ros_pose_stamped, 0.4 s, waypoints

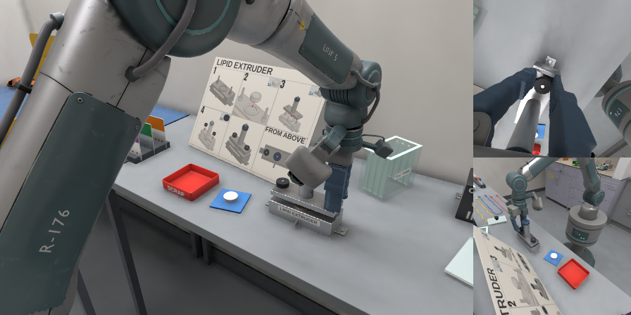R 553 -293 74, 0 1 -100, -97 24 0, 29. Camera -7 -267 473, 84 26 -47, 28 -96 -4
pose: {position: {x: 0.5535, y: -0.2929, z: 0.0736}, orientation: {x: -0.616, y: 0.788, z: 0.002, w: 0.004}}
gripper: {position: 0.0285}

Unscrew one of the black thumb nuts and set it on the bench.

pose: {position: {x: 0.5624, y: -0.3035, z: 0.0743}, orientation: {x: -0.879, y: 0.477, z: -0.001, w: 0.000}}
gripper: {position: 0.0161}
